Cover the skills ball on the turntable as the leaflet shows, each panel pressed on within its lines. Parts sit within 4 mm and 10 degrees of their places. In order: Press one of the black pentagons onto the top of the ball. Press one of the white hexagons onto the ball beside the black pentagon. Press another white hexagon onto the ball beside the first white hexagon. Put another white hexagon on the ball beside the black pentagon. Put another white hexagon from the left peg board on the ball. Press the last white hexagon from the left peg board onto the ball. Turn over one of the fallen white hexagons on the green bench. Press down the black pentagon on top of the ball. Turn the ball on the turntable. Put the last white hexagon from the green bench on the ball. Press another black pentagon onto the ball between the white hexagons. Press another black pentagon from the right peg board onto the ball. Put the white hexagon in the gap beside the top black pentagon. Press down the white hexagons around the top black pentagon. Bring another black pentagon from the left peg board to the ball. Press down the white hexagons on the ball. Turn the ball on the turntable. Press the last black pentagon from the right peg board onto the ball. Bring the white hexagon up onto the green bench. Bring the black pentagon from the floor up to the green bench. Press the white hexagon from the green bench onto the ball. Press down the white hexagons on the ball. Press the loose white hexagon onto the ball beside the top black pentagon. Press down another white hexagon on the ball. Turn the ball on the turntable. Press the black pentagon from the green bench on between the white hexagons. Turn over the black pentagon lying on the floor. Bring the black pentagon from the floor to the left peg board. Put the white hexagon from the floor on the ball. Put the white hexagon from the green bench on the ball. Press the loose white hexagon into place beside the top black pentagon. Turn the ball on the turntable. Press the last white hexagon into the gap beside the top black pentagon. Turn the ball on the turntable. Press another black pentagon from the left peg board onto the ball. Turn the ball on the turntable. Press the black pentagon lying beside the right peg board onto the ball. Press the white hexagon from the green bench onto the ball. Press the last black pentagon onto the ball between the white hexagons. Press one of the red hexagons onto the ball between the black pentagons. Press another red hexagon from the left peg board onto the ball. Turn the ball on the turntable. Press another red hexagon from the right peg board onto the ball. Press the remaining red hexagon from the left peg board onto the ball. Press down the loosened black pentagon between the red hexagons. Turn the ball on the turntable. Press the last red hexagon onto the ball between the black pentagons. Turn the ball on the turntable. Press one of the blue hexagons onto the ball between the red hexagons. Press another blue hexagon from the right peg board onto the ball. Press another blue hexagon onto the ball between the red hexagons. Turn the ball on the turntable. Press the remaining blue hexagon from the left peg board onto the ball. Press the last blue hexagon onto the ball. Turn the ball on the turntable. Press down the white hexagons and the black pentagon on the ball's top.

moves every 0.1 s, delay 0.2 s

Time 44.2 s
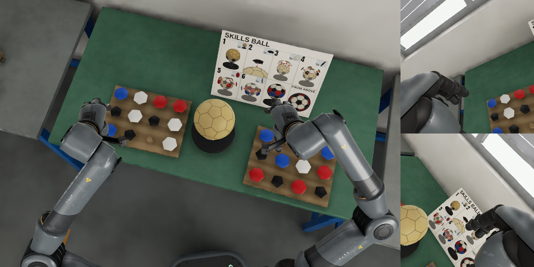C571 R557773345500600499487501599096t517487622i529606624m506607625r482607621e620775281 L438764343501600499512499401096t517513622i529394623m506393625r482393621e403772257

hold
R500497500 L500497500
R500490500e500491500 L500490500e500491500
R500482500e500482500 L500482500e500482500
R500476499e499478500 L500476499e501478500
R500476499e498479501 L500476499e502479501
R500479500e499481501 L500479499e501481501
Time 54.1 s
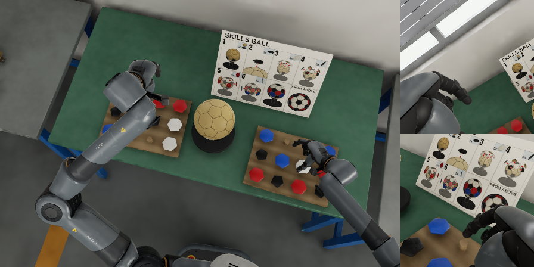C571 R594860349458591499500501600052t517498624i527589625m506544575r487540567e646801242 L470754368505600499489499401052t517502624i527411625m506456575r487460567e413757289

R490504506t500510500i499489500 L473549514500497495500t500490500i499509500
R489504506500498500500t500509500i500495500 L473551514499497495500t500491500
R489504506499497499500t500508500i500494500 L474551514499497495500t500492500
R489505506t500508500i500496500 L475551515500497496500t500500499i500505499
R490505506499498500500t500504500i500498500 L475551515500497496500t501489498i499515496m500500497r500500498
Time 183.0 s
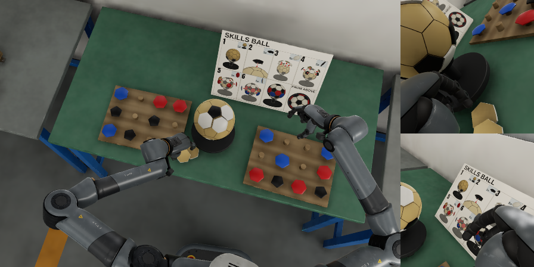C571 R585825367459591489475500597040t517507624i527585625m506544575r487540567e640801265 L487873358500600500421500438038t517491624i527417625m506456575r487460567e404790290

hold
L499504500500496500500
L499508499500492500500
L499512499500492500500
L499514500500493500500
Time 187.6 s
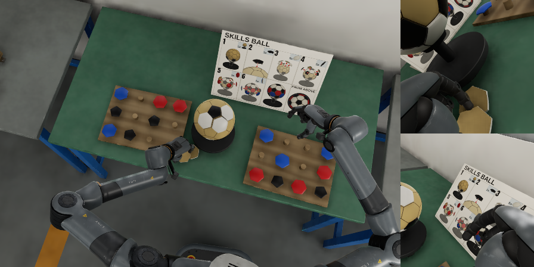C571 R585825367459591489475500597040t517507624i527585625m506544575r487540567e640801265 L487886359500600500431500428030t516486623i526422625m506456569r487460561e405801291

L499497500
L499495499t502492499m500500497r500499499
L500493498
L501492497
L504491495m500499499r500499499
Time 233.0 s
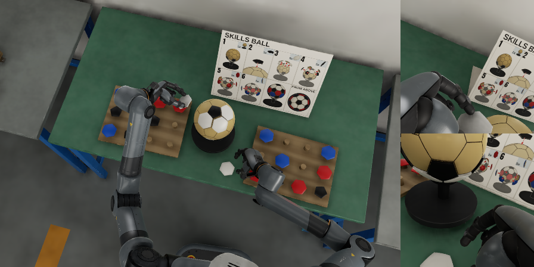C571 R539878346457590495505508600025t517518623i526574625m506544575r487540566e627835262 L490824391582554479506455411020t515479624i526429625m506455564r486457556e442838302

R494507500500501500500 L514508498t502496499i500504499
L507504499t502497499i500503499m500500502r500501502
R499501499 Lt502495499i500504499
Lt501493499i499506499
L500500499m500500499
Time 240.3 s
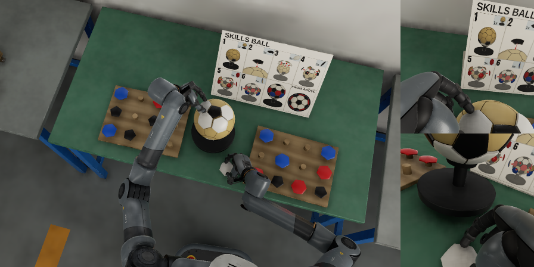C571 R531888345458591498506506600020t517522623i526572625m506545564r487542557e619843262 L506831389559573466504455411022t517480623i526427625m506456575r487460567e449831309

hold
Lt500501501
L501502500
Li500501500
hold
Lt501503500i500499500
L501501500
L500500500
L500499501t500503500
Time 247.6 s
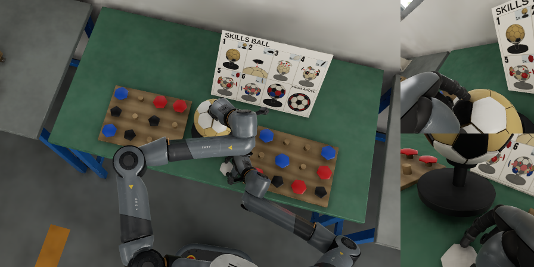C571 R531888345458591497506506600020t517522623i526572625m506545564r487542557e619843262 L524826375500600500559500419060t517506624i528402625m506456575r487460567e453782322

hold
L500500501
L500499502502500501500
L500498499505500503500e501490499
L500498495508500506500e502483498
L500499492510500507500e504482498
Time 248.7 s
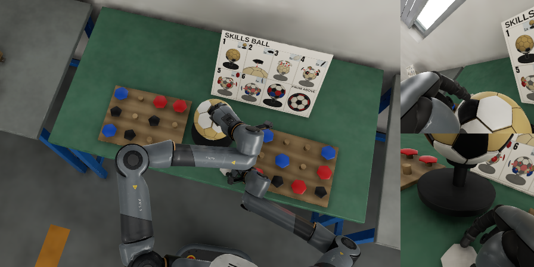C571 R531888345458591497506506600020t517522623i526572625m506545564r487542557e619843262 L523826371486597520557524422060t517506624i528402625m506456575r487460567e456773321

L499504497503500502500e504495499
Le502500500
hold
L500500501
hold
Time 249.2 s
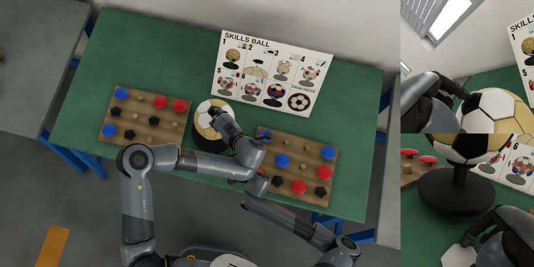C571 R531888345458591497506506600020t517522623i526572625m506545564r487542557e619843262 L522828368480594528555535424060t517506624i528402625m506456575r487460567e458769320

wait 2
L500501500e502495499
Le504491498
L501501500
Le503494498
L500501501
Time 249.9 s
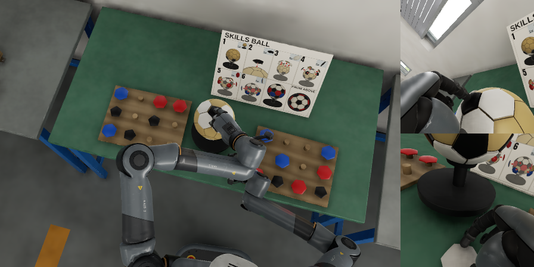C571 R531888345458591497506506600020t517522623i526572625m506545564r487542557e619843262 L522828369480594528556534424060t517506624i528402625m506456575r487460567e459767320

L500501501
hold
hold
L500501500
hold
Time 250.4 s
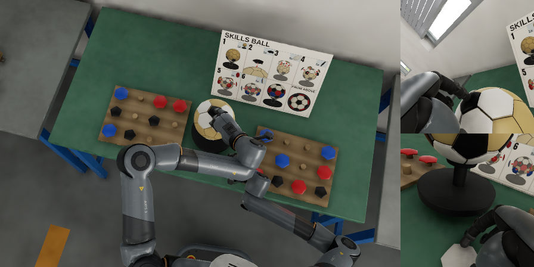C571 R531888345458591497506506600020t517522623i526572625m506545564r487542557e619843262 L522829369480594528556534424060t517506624i528402625m506456575r487460567e460766319

R500500500
L500500501
hold
L500500500
Li500500499
hold
Rt502514497i499486496r500501499
Rt501506499i499494498m500500499
Li500500501
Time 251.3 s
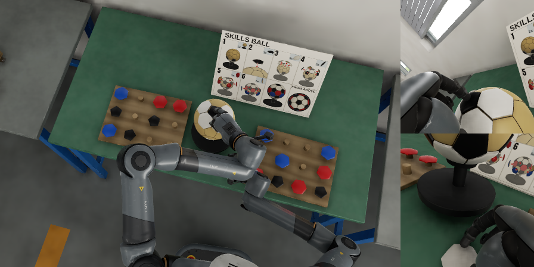C571 R531888345458591497506506600020t516522623i526572625m506545564r487542557e619843262 L522829369480594528556534424060t517506624i528402624m506456575r487460567e460766320

hold
L500500501
Rm500500501
L500501501
L500501502
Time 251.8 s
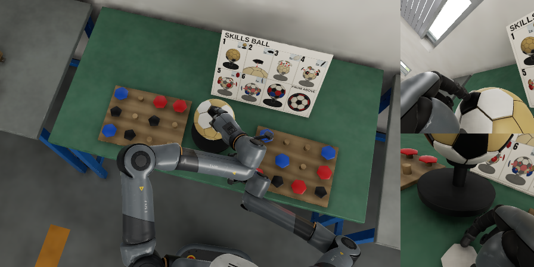C571 R531888345458591497506506600020t516522623i526572624m506545563r486543556e619843262 L522829369480594528556534424060t517506624i528401625m506456575r487460567e460766320

hold
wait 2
L500501500
L500502500i500500499
hold
L500502500
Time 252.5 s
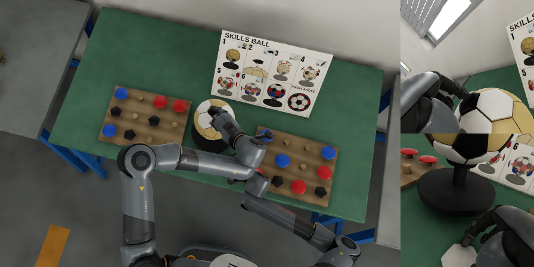C571 R531888345458591497506506600020t516522623i526572624m506545564r486543556e619843262 L522829369480594528556534424060t517506624i528401625m506456575r487460567e460766320

Li500501500
Rt501507499i499492499
Rt501506499i499493499 L500501500i500502501
Li500503501
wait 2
L500503500i500503501
L500504500i500504501
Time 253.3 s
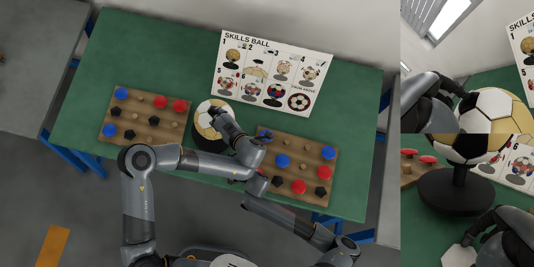C571 R531888345458591497506506600020t516522623i526572625m506545564r486543556e619843262 L523830369480594528556535424061t517506624i528400624m506456575r487460567e460767320

hold
hold
Li499505502
Li499506502
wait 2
L499502501i499507501
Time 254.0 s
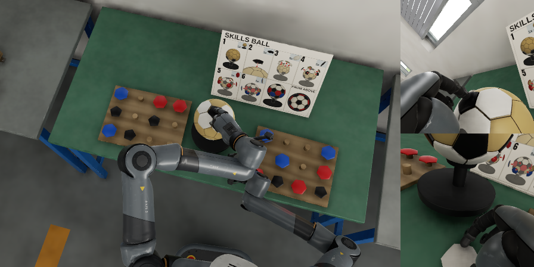C571 R531888345458591497506506600020t516522623i526572625m506545564r486543556e619843262 L523830369480594529555535425061t517506624i528400625m506456575r487460567e460767320

L499500501
L500498501
Rt501508499i499492499 L500496501498500499500
Rt501510498i499490498 L500493503495500497500
Rt501512498i499488497 L500491507492500495500
Rt502514497i499486496 L500492511489500492500i500498500
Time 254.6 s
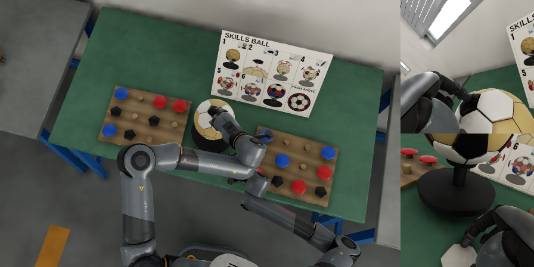C571 R531888345458591497506506600020t516522623i526572625m506545564r486543556e619843262 L523828369481594527556533424058t517506624i528405626m506456575r487460567e460766320

Rt501508499i499492498 L501493513488500491500i500496499
Rt501510498i499490498 L501495512488500491500i500496499
Rt501512498i499489497 L501498511489500492500i500497499
Rt502514497i499487497 L500501508492500494500
Rt502516497i499485496 L500503504496500496500
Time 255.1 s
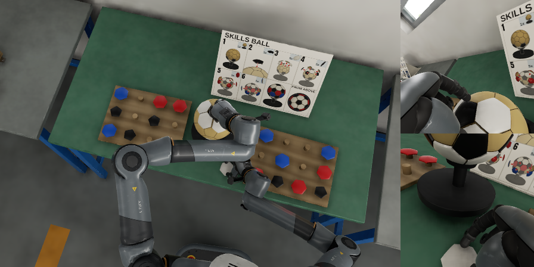C571 R531888345458591497506506600020t516521623i526572625m506545564r486543556e619843263 L524825375495600506559508420060t517506624i528403625m506456575r487460567e455766319

Rt502517496i499484495 L500502501
L499501499
Ri499484496 L500501499
hold
hold
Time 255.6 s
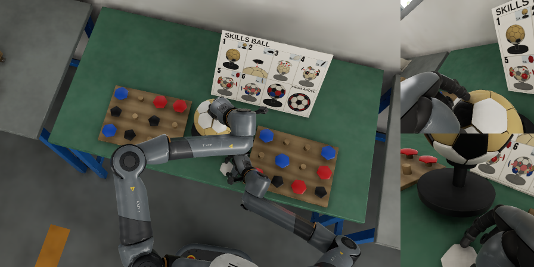C571 R531888345458591497506506600020t516522623i526571625m506545564r486543556e619843263 L524826376500600500559500419060t517506624i528401625m506456575r487460567e454768319

hold
L499500500499500500500
L499500499
Rt502515497i499485496
L500500499
L500500499
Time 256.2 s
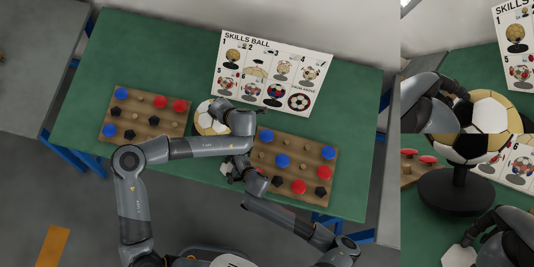C571 R531888345458591497506506600020t516522623i526572625m506545564r486543556e619843263 L524826375500600500559500419060t517506624i528401625m506456575r487460567e454768319

L500500499
hold
hold
Rt502514497i499486496
Li500501501
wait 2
Rt502516497i499485496 L500499501i500502500
L500498503
L497494506
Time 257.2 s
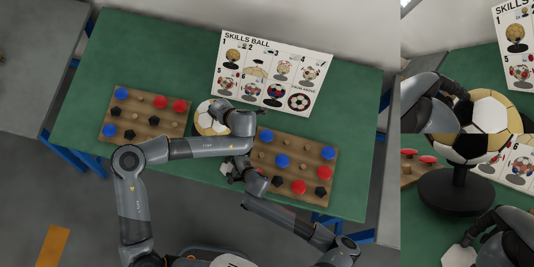C571 R531888345458591497506506600020t516522623i526572625m506545564r486543556e619843263 L524826375500600500559500419061t517506624i528401625m506456575r487460567e454768319

L493490508i500499500
L489492509e494494497
Rt502514497i499486497 L488496509
Ri499487497 L489499509
L492501507
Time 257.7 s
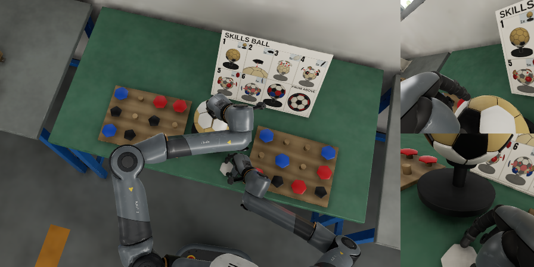C571 R531888345458591497506506600020t516522623i526572625m506545564r486543556e619843263 L521823378500600500559500419060t517506624i528401625m506456575r487460567e452766319

Rt502513497i499488497 L496501504
Rt502512497
Ri499489497
hold
Rt502514497i499486496
Rt502516497i499485496 L498504499
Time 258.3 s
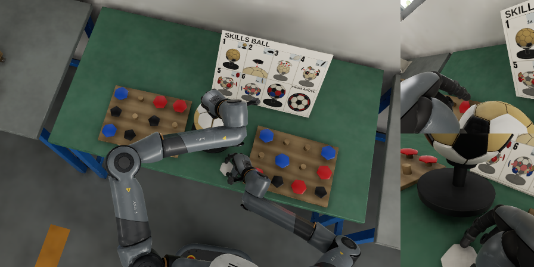C571 R531888345458591497506506600020t516522623i526572625m506545564r486543556e619843263 L517823381500600500559500419060t517506624i528401625m506456575r487460567e450767318

Ri499484496 L496508498
Rt502517497 L496510497
Rt502517496 L497510498
L498511499
Rt502515496i499486496 L499511500
Rt502514497 L500510500
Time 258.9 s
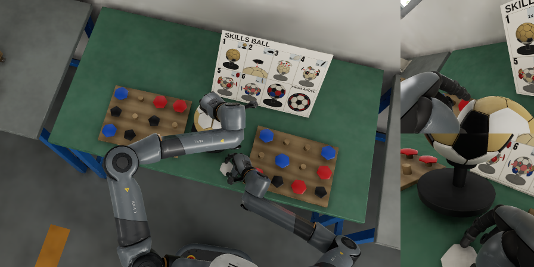C571 R531888345458591497506506600020t516522623i526572625m506545564r486543556e619843263 L516827380500600500559500419060t517506624i528401625m506456575r487460567e449768318

Rt502513497i499487497 L500509500500501500500
Rt502514497 L500508500500507500500i500501500
Rt501509498i499491498 L499507500499515500500t500499500
Rt501505499i500495499 L499506501499524501500i500503500e481500494
Rt501507499i499493499 L499505502500531501500i500504501e476499491
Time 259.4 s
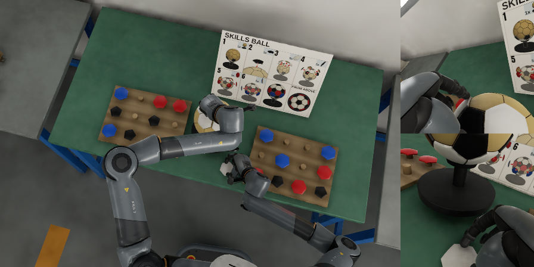C571 R531888344458591497506506600020t516522623i526572625m506545564r486543556e619843262 L516830380501600501556500417064t517508623i529399625m506456575r487460567e447770318

R500501501t501509499i499491498 L499505501500534500500t499496501i500505501e474501490
Rt501512498i499488497 L499505501499534500500t499494501e473503489
Rt502514497i499486496 L499505502499534500500i499506501e477504490
Rt502515497i499485496 L500505502499534500500t498494501e481504491
Rt502516496 L500505502500535500500t498493502i499507502e484504492
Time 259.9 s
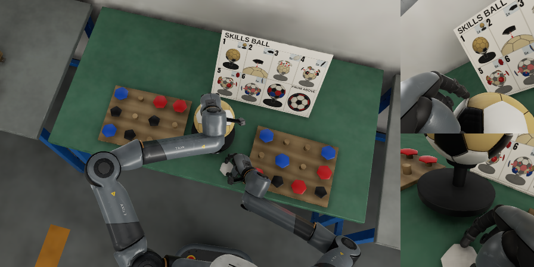C571 R531888345458591497506506600020t516522623i526572625m506545564r486543556e619843262 L516830381500600500505500400065t518509623i529398624m506456575r487460567e435770314

L500505502500535500500t498492502i499508502
Rt502515496 L500505502500534501500
L499505502500534501500t499491502i499508502
L499506502499532500500t499490502i499509502
Rt502514498i499487497 L500506502499529500500
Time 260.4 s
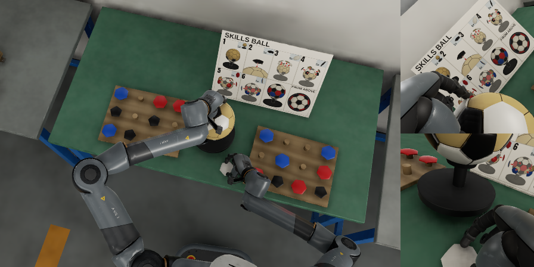C571 R531888345458591497506506600020t516522623i526572625m506545564r486543556e619843263 L516830382500600500444500417065t517509623i529399624m506456575r487460567e428771310

Rt502512498i499488497 L500506502500524501500t498490502
Rt501507499i499493499m500500499 L500506502500518501500t498489502i499510502
Rt501508498i499492498 L499506502499510500500
Rt501510498i499491498 Lt498488502i499511502
Rt501505499i499495499
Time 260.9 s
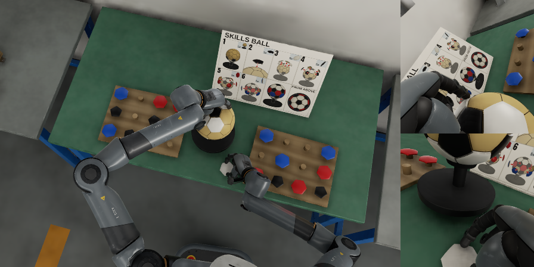C571 R531888344458591498506506600020t516522623i526572625m506545564r486543556e619843262 L517830382500600501412501453064t517509623i529399625m506456575r487460567e429775312

Rt501506499i499494499m500500501 Lt499487502
L499505502t498489503i499510503
R500499501 L499503502
R500497501 L499500502500500501500t498490503i499509503
R500493502 L499497502t498492502i499507502
R500488501 L499493502
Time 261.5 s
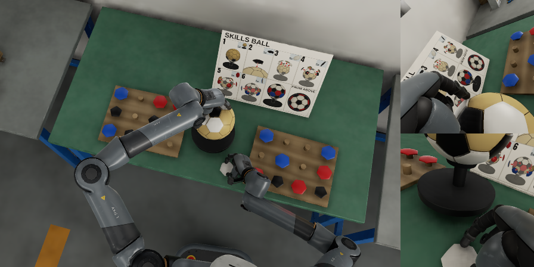C571 R531888344458591497506506600020t516522623i526572625m506545564r486543556e619843262 L517830382501600500411501455064t517508623i528400625m506456575r487460567e429775312

R500481501500501501500 L498490501t500496501i500503501
R501474501500502502500 L496487500500499500500t501501500i500501500e499492497
R503466500499505504500 L489486502498494498500t502507498i501494498
R505459501499509506500 L480488504497489496500t502508498i501492498
R508454503499513508500e505493501 L467497506495485495500t501507498i501491497
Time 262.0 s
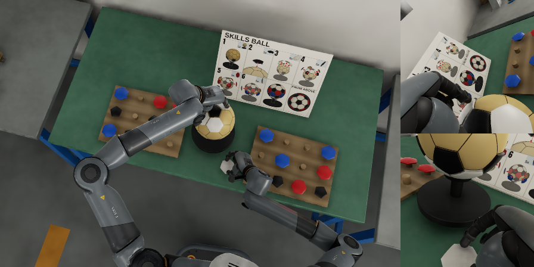C571 R531880345457590498508506600020t516522623i526572625m506545564r486543556e621841264 L516825383500600500411500454053t515501625i528406627m506456575r487460567e429773311

R509451504498515510500t501508499i499492498e505493502 L456507508494482494500t500498500i500497499
R511450506498516511500t501507499i499493498e502495503 L449517510494481494500t500490500i500505499
R512451508498517512500t501509499i499491498e499498504 L446525510495482494500t500486500i499508499
R513454511498518513500t502511498i499489498e496499507 L446530510495483494500t500488500
R512457513497519513500t502513497i499488497e493500511 L447534510495483495500t500488500i500507499
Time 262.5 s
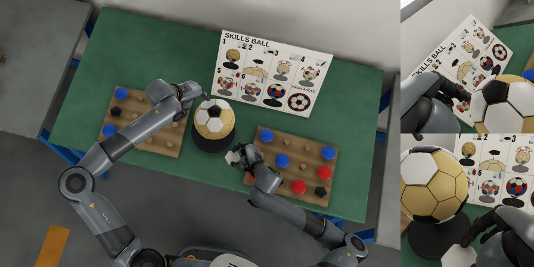C571 R536854347443582508530512595020t516522623i526572625m506545564r486543556e623838264 L497826386511599492428503430058t517504624i528404626m506456575r487460567e418773303

R509462515498520513500t502515497i499486497e489501514 L450537510495483495500t500487500i499511500
R506469517498520513500i499485496 L451539509495484495500t500487500i499512500
R501477520498519513500i499486496 L453542508495484495500t500490500i499512500
R496484522498519513500t503513497i499487496 L458544507495483495500t500493500i499512500
R491492522498518512500t503512497i499488497 L465543506495483495500t500502500i500503500
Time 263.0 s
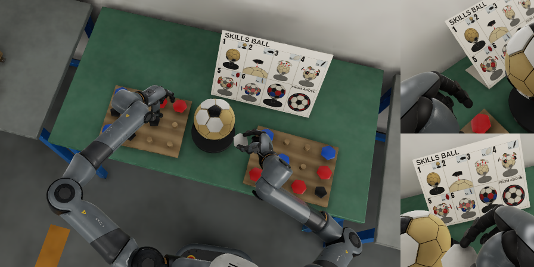C571 R541831356431567528558527577020t515522623i526571625m506545564r486543556e619838270 L469845392525596488454501411030t517484624i527419625m506456575r487460567e410779296

R487499521499515510500t503512498i499489498 L474540505496483495500t500494499i499508499m500500498r500500498e501510503
R485503519499512508500t502513497i499488497 L484535502496485496500t500499500i500502500m500501500r500500499
R486506516499509506500t502512498i499489498 L493528500497488497500i500505499m500501500
R489505512500505503500t502506499i500494499m500500499 L500521499498492498500t500492499i499510498m500500498r500500499
R491504507t502504499i500496499m500499500 L504513499t500499500i500499500m500499500r500500501
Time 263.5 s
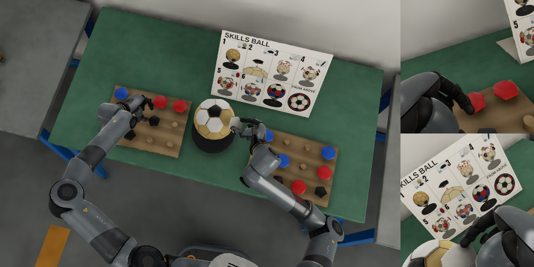C571 R535827368430553547571543556020t516522623i526572625m506545564r486543556e606841279 L453867395538592489484495401017t517477623i526431625m506456574r487460566e409785297

R495502503m500500501r500499501 L503506500500499500500
Ri500497499m500500502r500499502
Rt501505499i500495499 Lm500500501
Rt501506499i500494499r500500501 Lt500501500
R500500501m500500499r500501499 L501501499
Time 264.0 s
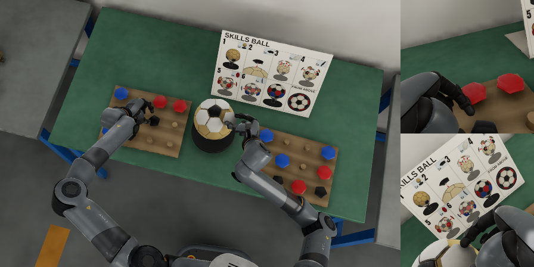C571 R532829372431552550572545553020t516522623i526572625m506545564r487542557e602841281 L453874395540591490491493401016t517476623i526431625m506456574r487460567e410788298

R499501504498499501500 L503504497502500498500
R497502507497499502500 L506508496504499496500
R496503508497499501500m500500499r500500499e498495507 L507510495504499496500
R496503507497498501500 L507509495503499497500
R498503505 L504507498502499498500
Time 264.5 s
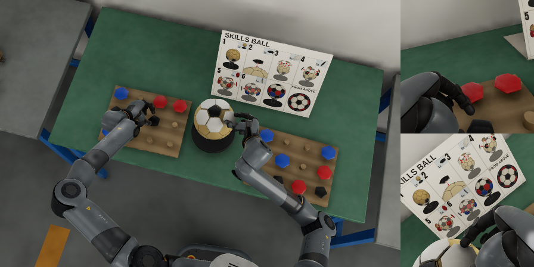C571 R531829373429552548571547552020t516522623i526572625m506545564r486543557e601841282 L455875394543590493492496400017t517477623i526430625m506456575r487460567e409788297

R498503502 L502505500
R498503500 L501505500
R498502500 L500504500
hold
R500501500
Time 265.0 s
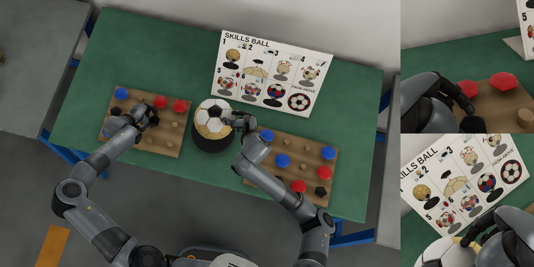C571 R529831376428552546569549552020t516522623i526572625m506545563r486543556e600840284 L457879393546589496493499400017t517477623i526430625m506456575r487460567e409790297

Lt500498500i500502500
Lt500497500i500503500
Lt500492499i499507499m500500497r500500498
L500501500t500491498i499508498r500500497
Lt500489498i499509498m500500497
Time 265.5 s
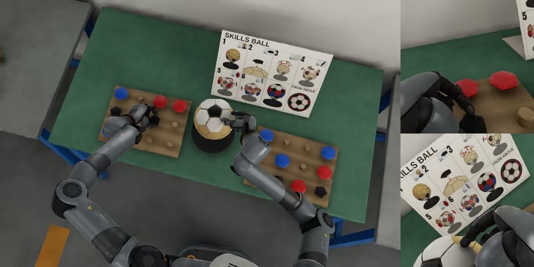C571 R529831376428552546569549552020t516522623i526572625m506545563r486543556e600840284 L457880393546589496493499400016t517476623i526431625m506456575r487460567e409790297

Lt500490497i499510497m500500497r500500497
Lt501488497i499512496m500500497r500500497
Lt502486497i499514496m500500497
Lt502484496i499515495m500500497r500500497
Li499516495m500500497
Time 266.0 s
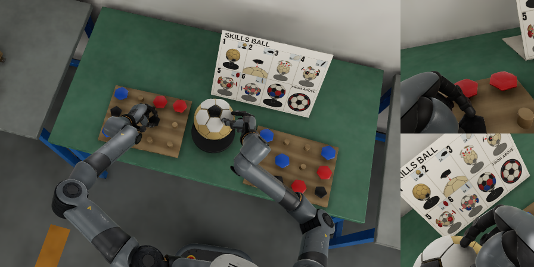C571 R529831376428552546569549552020t516522623i526572625m506545563r486543556e600840284 L457880393546589496493500400011t516473623i525434624m506456570r487460562e409790297

Li499515495m500500497r500500497
Lt502486496i499514496m500500497
R499501501 Lt502487496i499513496m500500497r500499498
Lm500499498
Lt502488497i499512496r500499499
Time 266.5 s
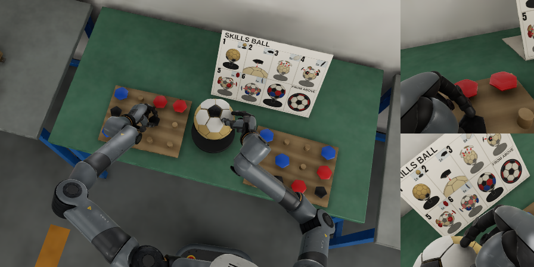C571 R529831376428552546569549552020t516522623i526572625m506545563r486543556e600840284 L457880393546589496493500400011t516472623i525434625m506456566r487460558e410790297

Lr500499499
Lr500499499
Lr500499499
Lt502487497
hold
hold
R499501500
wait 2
Rm500500501r500500501 Lt502488497i499511497
R499502501t501502500i500497499m500499505r500498504
R499502501498499498500t500499500i500499500m500499509r500500506
R498501502496498496500t500498500i500501500m500501508r500498508
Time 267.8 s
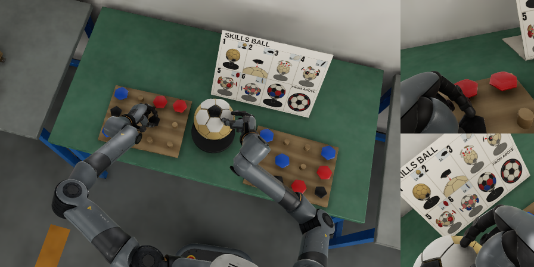C571 R529832376428552546569549552020t516522623i526572625m506545564r486543556e600840284 L457880393546589496493500400011t516472623i525434625m506455564r486457556e410790297

R498500503493497493500m500500506r500498507 Lt501490497i499510497
R498499503490495491500t500498501m500500504r500499504
R497499504488494489500i500502501r500500502 Lt501491498
R497498504488493489500 Lt502490498
R497499503489494490500i500503501 Lt502489497i499512496
